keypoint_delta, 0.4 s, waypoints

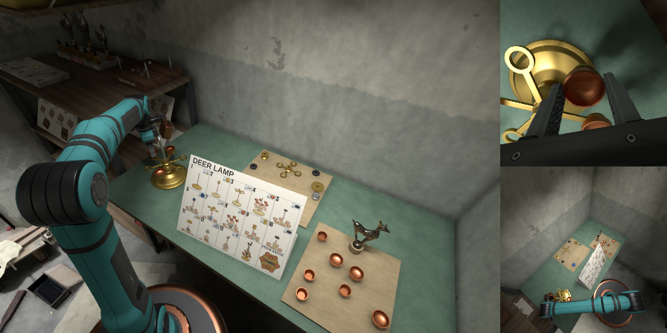R -423 685 840, 0 100 0, -48 0 88, 45. Camera 805, 2 67 74, 100 -2 0

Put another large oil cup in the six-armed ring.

R500510500495500510506500490
